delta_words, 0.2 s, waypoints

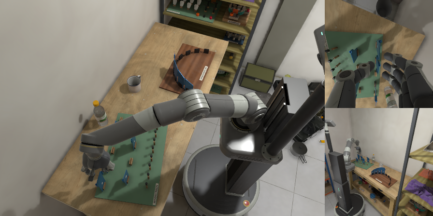R -294 1125 411, -12 99 2, -98 -12 13, 22, tips 0 -24 176, 30 22 178, 0 21 178, -30 21 178. Base. Camera 1338, 0 83 55, 100 0 0

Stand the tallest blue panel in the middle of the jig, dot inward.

R left 12 down 13 near 23 tipaway 0 open 1t500499500i500499500m500501500r500500500 B500500500
